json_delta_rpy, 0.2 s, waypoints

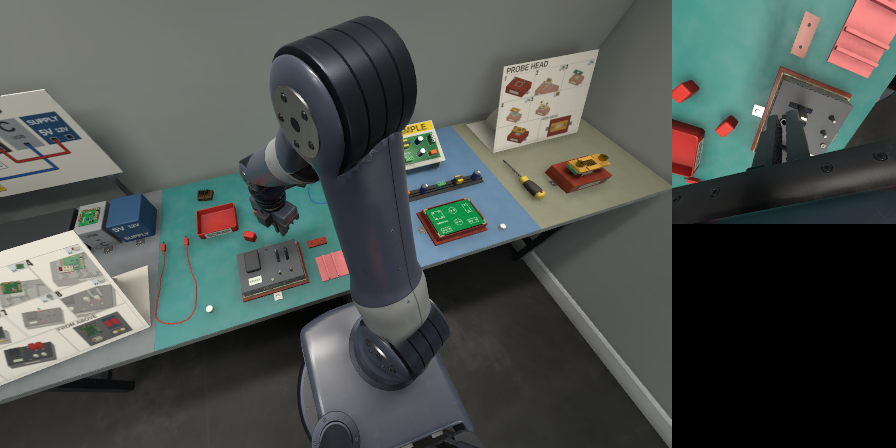R 409 162 130, 0 0 -100, -79 -62 0, 8. Base. Head -17 57. Camera 8 133 732, 52 -16 -84, -30 -95 0

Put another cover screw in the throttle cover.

{"arm": {"position": {"x": -0.3, "y": 16.3, "z": 2.4}, "rotation": {"roll": -0.1, "pitch": 0.1, "yaw": 19.1}, "grip": 0.00}, "base": {"forward": 0.0, "left": -0.1, "turn_left": 0.0}}
